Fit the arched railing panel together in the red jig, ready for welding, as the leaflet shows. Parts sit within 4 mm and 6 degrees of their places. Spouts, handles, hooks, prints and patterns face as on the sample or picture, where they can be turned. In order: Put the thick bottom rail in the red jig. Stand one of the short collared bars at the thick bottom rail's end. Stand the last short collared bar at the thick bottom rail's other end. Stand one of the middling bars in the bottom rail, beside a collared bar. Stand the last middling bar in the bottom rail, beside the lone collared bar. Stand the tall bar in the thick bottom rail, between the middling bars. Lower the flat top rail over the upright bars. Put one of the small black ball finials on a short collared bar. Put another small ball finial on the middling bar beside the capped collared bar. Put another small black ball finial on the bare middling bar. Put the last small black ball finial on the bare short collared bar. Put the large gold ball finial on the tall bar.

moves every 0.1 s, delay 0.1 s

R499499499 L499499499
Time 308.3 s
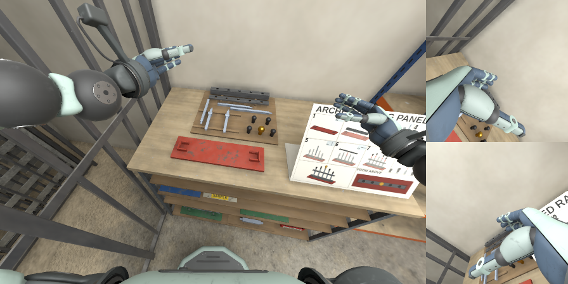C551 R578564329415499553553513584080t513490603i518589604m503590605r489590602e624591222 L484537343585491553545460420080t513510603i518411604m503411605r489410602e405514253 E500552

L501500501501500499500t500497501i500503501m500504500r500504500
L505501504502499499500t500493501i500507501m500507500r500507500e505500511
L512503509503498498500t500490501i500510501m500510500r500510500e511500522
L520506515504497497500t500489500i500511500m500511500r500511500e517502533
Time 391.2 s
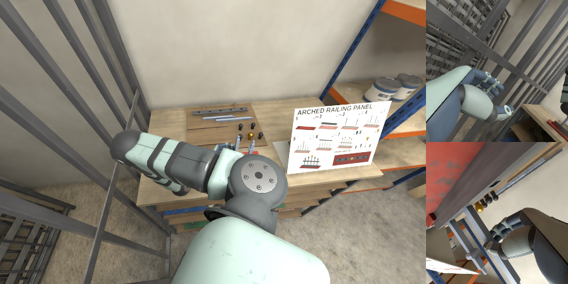C551 R525642352599500514486521597007t512528605i517549605m504547605r490544602e451579310 L472641171507499600599515493029t512481604i518440606m503440605r489440602e498584117 E436552

R501498500
hold
hold
hold
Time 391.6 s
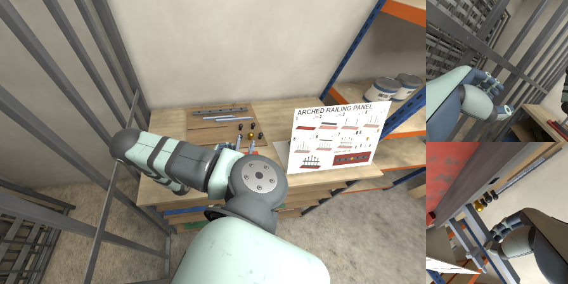C551 R525642352599500514486521597007t512528605i517549605m504547605r490544602e451578310 L472641171507499600599515493029t512481604i518440606m503440605r489440602e498584117 E436552

R501499501501500500500
R501498501
R501497500
R500497500501501499500
R500498500
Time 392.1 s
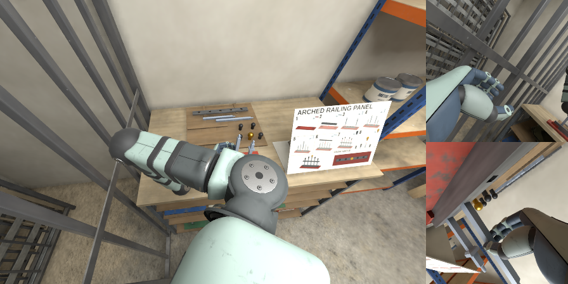C551 R525641352599500514486520597007t512528605i517549605m504547605r490544602e451578310 L472641171507499600599515493029t512481604i518440606m503440605r489440602e498584117 E436552

R501498500t499516495r500497498
hold
hold
hold
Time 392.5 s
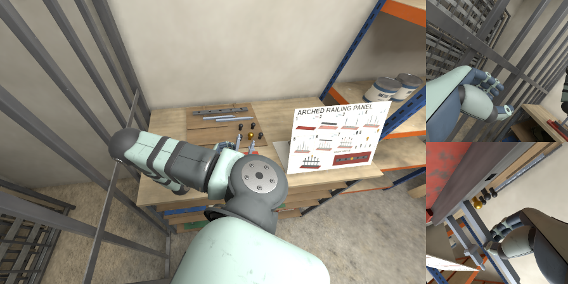C551 R525640352599499513487520597007t513528605i517549605m504547605r489544602e451578310 L472641171507499600599515493029t512481604i518440606m503440605r489440602e498584117 E436552

hold
R501499501
R501498501
R501497500
R501497500501501500500
R501497500
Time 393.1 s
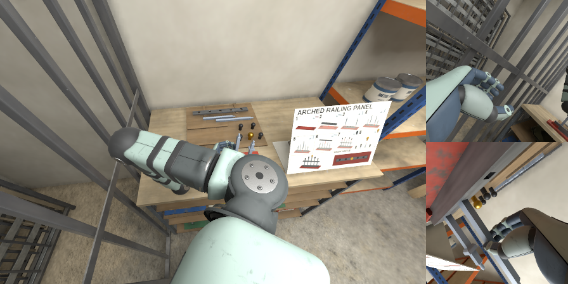C551 R525639352599499513487520597007t513528605i517549605m504547605r489544602e451577310 L472641171507499600599515493029t512481604i518440606m503440605r489440602e498584117 E436552

R501497500
hold
hold
hold
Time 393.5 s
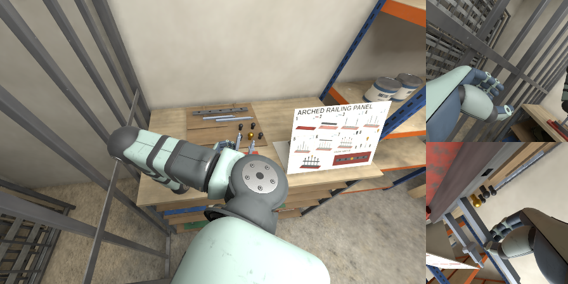C551 R525639352599499513488519597007t513528605i517549605m504547605r489544602e451576310 L472641171507499600599515493029t512481604i518440606m503440605r489440602e498584117 E436552

R501499500
R501498500
R501497500
R501497501501500499500
R501497501
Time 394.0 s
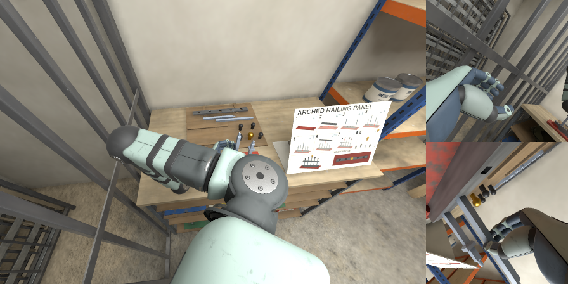C551 R525638352599499513488519598007t513528605i517549605m504547605r489544602e451576310 L472641171507499600599515493029t512481604i518440606m503440605r489440602e498584117 E436552

hold
R501498500
hold
hold
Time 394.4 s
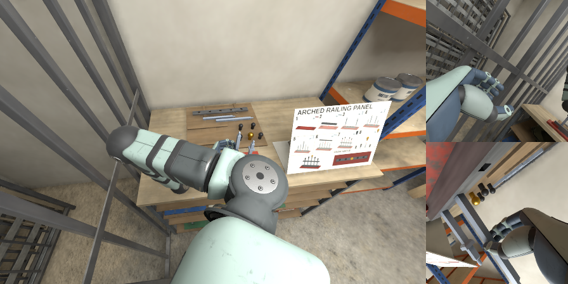C551 R525637352599498513488518598007t512528605i517549605m504547605r489544602e451576310 L472641171507499600599515493029t512481604i518440606m503440605r489440602e498584117 E436552

hold
hold
hold
R501501500
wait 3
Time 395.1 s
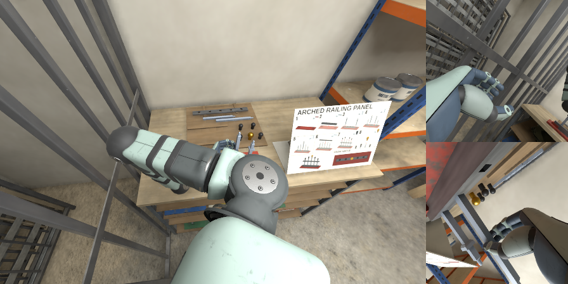C551 R525637352599498513488518598007t512528605i517549605m504547605r489544602e451576310 L472641171507499600599515493029t512481604i518440606m503440605r489440602e498584117 E436552

hold
R502498500
R502497500501500500500
R501496500
hold
R501498500501500500500
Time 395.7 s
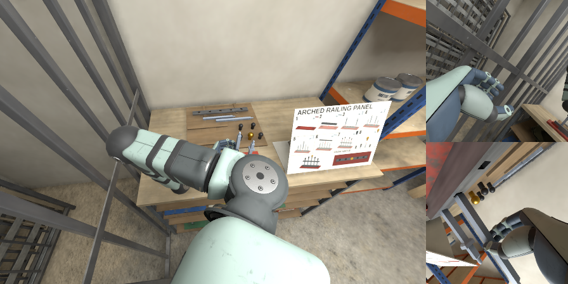C551 R525636352599498512488517598007t513528605i517549605m504547605r489544602e451575310 L472641171507499600599515493029t512481604i518440606m503440605r489440602e498584117 E436552

Rt499516494i500491497r501498499
hold
hold
hold
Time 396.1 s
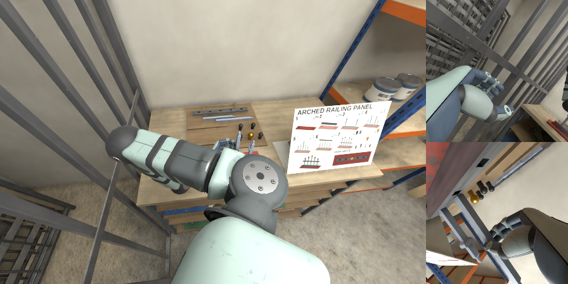C551 R525636352599497512488516598007t513528605i518549606m504547605r490544602e451575309 L472641171507499600599515493029t512481604i518440606m503440605r489440602e498584117 E436552

R500499500499501501500
R500500500498501502500
R500502500
R500503500499500501500
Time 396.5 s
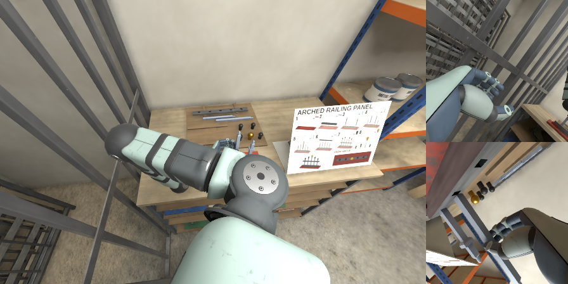C551 R525636352599499512489518598007t513528605i518549606m504547605r490545602e451574310 L472641171507499600599515493029t512481604i518440606m503440605r489440602e498584117 E436552

R501505500
R501505500
R501505501
R501505500
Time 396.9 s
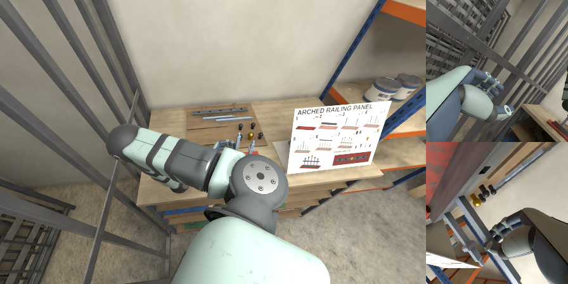C551 R524638352599500512489518598007t513528605i518549606m504547605r490545602e451575310 L472641171507499600599515493029t512481604i518440606m503440605r489440602e498584117 E436552

R501505500
R500505500
R501505500
R501505500
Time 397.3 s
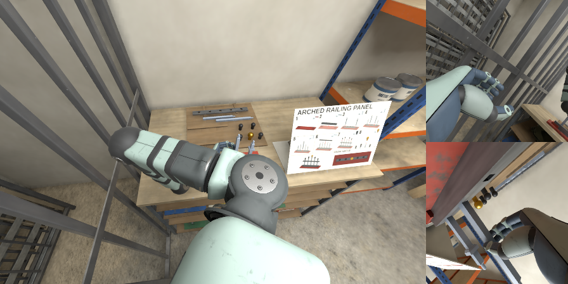C551 R524640352599500512489518598007t513528605i518549606m504547605r490545602e451578310 L472641171507499600599515493029t512481604i518440606m503440605r489440602e498584117 E436552

R501506500
R501506500t500516495m500496498r500499499
R501505500
R501504501
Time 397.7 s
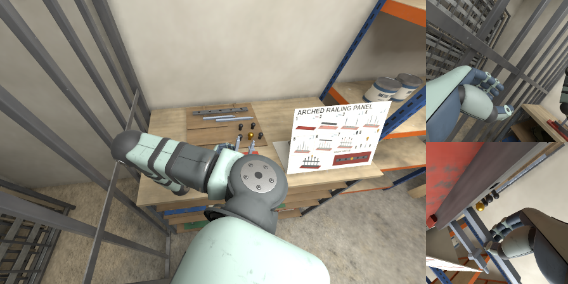C551 R524643352599500512489518598007t513528605i518549606m504547605r490545602e451580310 L472641171507499600599515493029t512481604i518440606m503440605r489440602e498584117 E436552

R501503501
R501502500
hold
R500502500
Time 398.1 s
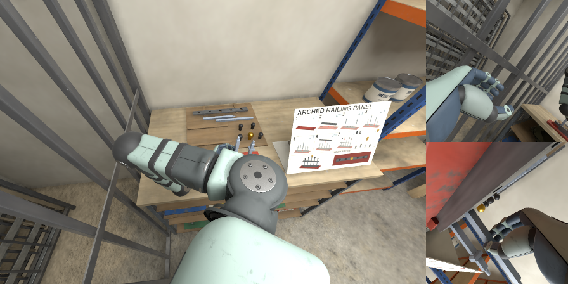C551 R525644352599500512489518598007t512528605i518549606m503547605r490545601e452582310 L472642172507499600599515493029t512481604i518440606m503440605r489440602e498584117 E436552

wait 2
R501501500
R501500500
R501499500500499500500
R501498500500498500500
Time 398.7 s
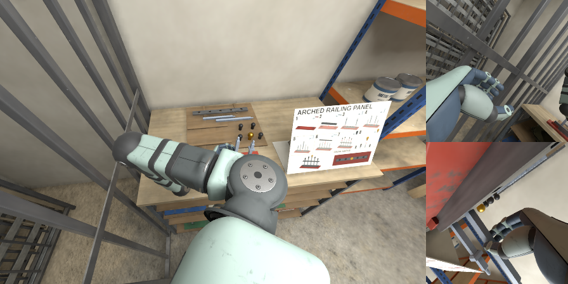C551 R525644352599500512488518598007t513528605i518549606m503547605r490545601e452581310 L472641171507499600599515493029t512481604i518440606m503440605r489440602e498584117 E436552

R501497500
R501497500501499500500
hold
hold
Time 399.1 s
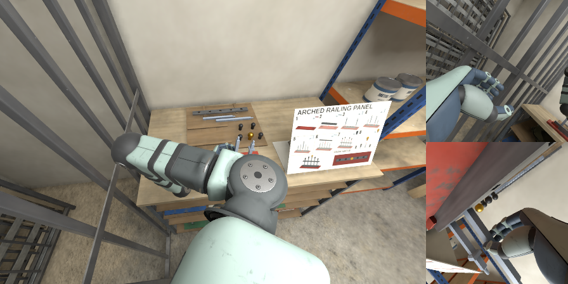C551 R524643352599500514486517598007t513528605i518549606m503547605r490545601e451581309 L472641171507499600599515493029t512481604i518440606m503440605r489440602e498584117 E436552

R501499500
R500498500
R500497500t500516494r500499500
R501497500501500501500
R501497500
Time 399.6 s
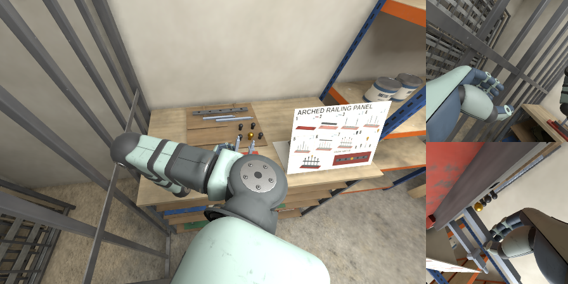C551 R524642352599500514486517598007t513528605i518549606m503547605r490545602e451581309 L472641171507499600599515493029t512481604i518440606m503440605r489440602e498584117 E436552

hold
hold
R501499500
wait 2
R501499500
R501498500
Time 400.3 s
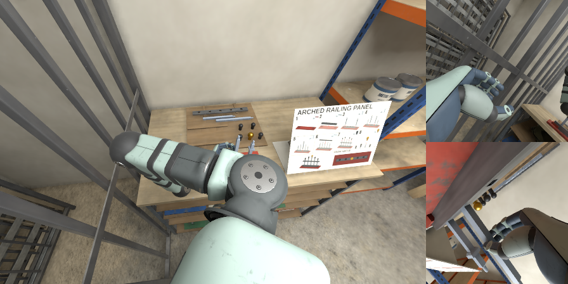C551 R524642352599500514486516598007t513529605i518549606m503547605r490546602e451580309 L472641171507499600599515493029t512481604i518440606m503440605r489440602e498584117 E436552

R501497501501500500500
R501497501
R501497500
hold
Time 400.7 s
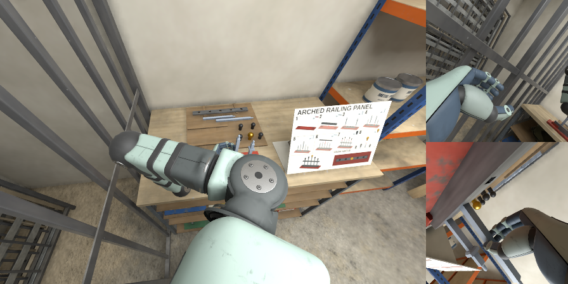C551 R524641352599500514486516598007t513529605i518549606m503547605r490546602e451579309 L472641171507499600599515493029t512481604i518440606m503440605r489440602e498584117 E436552

R501499500500499500500
hold
hold
R501499500
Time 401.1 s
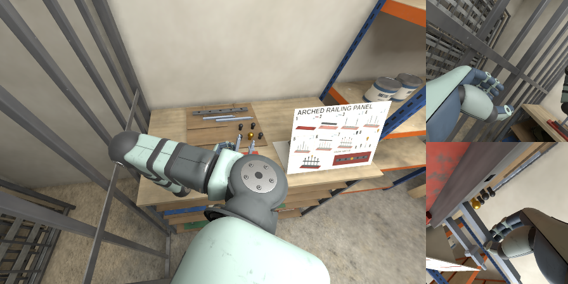C551 R525640352599500515485515598007t513529605i518549606m503547605r490546602e451579309 L472641171507499600599515493029t512481604i518440606m503440605r489440602e498584117 E436552

R501498500500500499500
R500497501
R500497501501500499500
R501497500
R501497500
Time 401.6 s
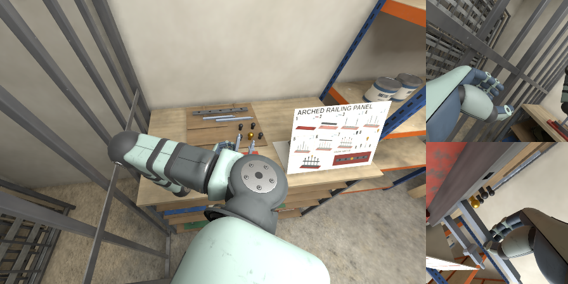C551 R524639352599499515485515598007t513529605i518549606m503547605r490546602e451579308 L472641171507499600599515493029t512481604i518440606m503440605r489440602e498584117 E436552

hold
hold
R501500500
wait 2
R501499500
R501498500501499499500
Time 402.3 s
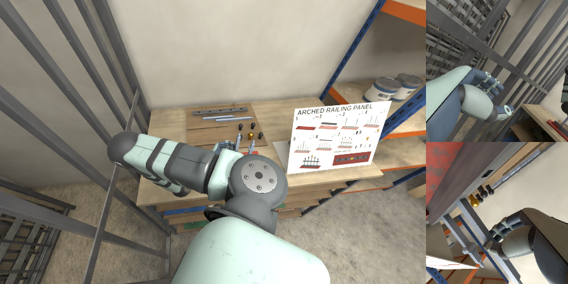C551 R524639352599498515485515598007t513529605i518549606m503547605r490546602e451579308 L472641171507499600599515493029t512481604i518440606m503440605r489440602e498584117 E436552

R501500499
R501502499501500499500
R501503500i499490496
R501504501
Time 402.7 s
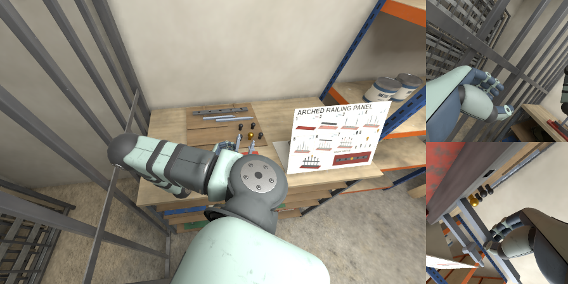C551 R524639351599497516485514598007t513529605i518549606m503547605r490546602e450580308 L472641171507499600599515493029t512481604i518440606m503440605r489440602e498584117 E436552

R501505500
R501505500
R501505500
R501505500
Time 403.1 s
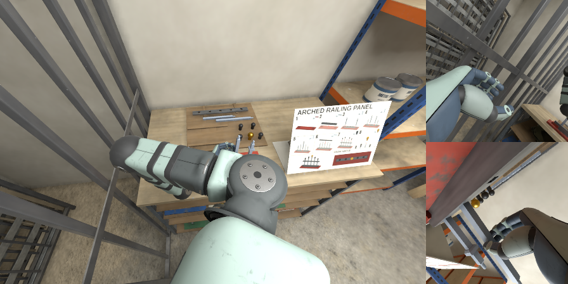C551 R524641352599497516485514598007t513528605i517549605m503547605r490546602e451582307 L472641171507499600599515493029t512481604i518440606m503440605r489440602e498584117 E436552

R501505500
R501505501
R501505501
R501505500
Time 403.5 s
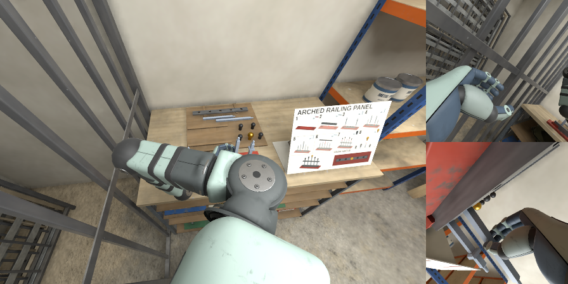C551 R524643352599497516485514598007t513528605i517549605m503547605r490546602e451585307 L472641171507499600599515493029t512481604i518440606m503440605r489440602e498584117 E436552

R501504500
R500504500
hold
hold
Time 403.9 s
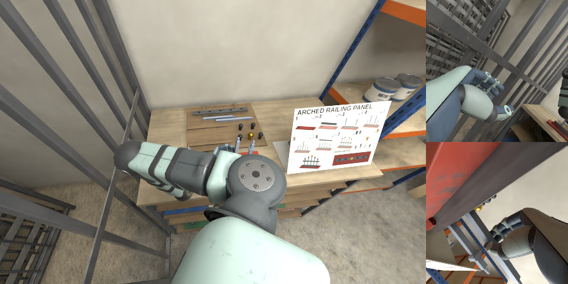C551 R524645352599496516485513598007t511528605i517549605m503547605r490546602e451586308 L472642172507499600599515493029t512481604i518440606m503440605r489440602e498584117 E436552

Rt502512496i500492497m500497498
R501502500t501504499i500497499m500499499r500499500
Rt500499500i500501500m500501500r500501500
hold
Ri500501500m500501500r500502500
Rt500500499i500501500m500501500r500502500
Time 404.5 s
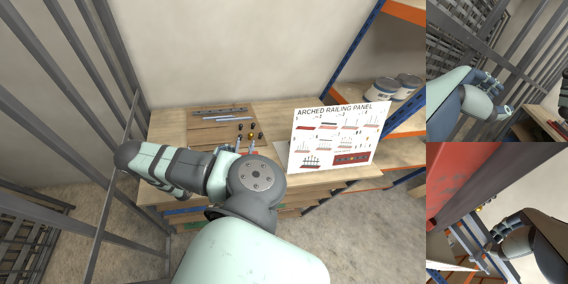C551 R524645352599496516485514598010t511526605i517550605m503548605r489546602e451586307 L472641171507499600599515493029t512481604i518440606m503440605r489440602e498584117 E436552

Rt500497500i500503500m500503500r500504500
R500500500t501494500i500507500m500507500r500508500
R498500500t501492500i500509500m500510500r500509500
R495499499t501494500r500509500
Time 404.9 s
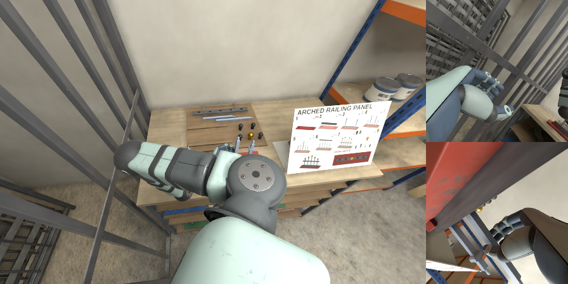C551 R524645352599497516485514598019t512523605i517555605m503553605r489552602e451586307 L472641171507499600599515493029t512481604i518440606m503440605r489440602e498584117 E436552

R491498499t501497500i501503500m500505500r500506500
R487497500500500501500t501503500i501497500m500498500r501500500
R486491504499499504500r500498500
R488484509498498506500
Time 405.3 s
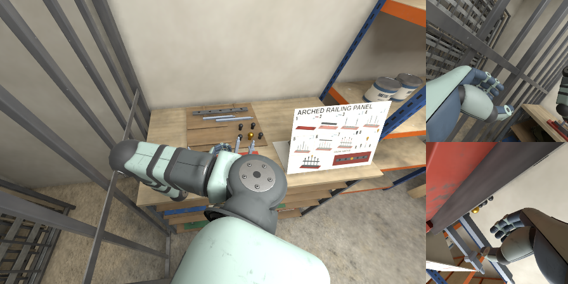C551 R519644352599498516485514598025t513520605i518558606m503558605r490558602e450584306 L472641171507499600599515493029t512481604i518440606m503440605r489440602e498584117 E436552

R493476517498497510500t500502500
R497469524497496513500e509445519
R499466528496496515500
R500465531496496516500
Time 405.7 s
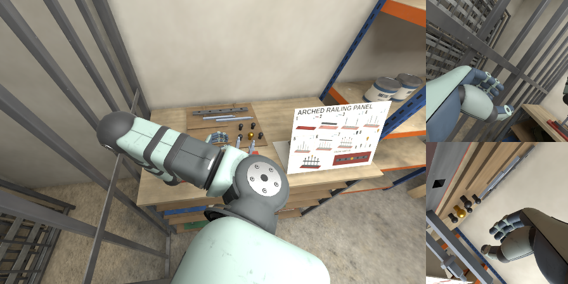C551 R516633360597515520477515596021t513522605i518556605m503556605r489557602e452565310 L472641171507499600599515493029t512481604i518440606m503440605r489440602e498583117 E436552

R500467532495496516500
R499470533495496517500
R497474534495496517500
R495478535495496516500
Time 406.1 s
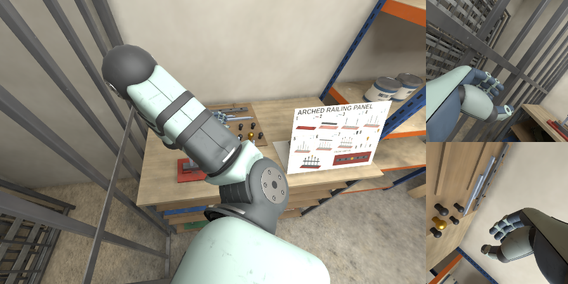C551 R515620374588541523468515594021t513523605i518556605m503556605r489557602e466537318 L472641171507499600599515493029t512481604i518440606m503440605r489440602e498583117 E436552

R494482536494497516500
R493487536493497516500
R492493536493498516500
R490498537493499516500
